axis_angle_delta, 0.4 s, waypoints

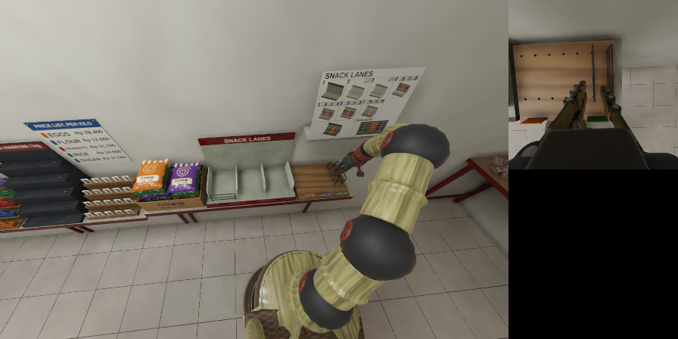R 596 -384 979, 26 1 -96, 0 -100 -1, 29. Base. Head -6 53. Camera 52 178 1790, 60 -6 -80, -10 -100 0

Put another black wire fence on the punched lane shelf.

position: 2.6 0.3 -4.3; rotation: -0.93 0.37 0.04 0.9
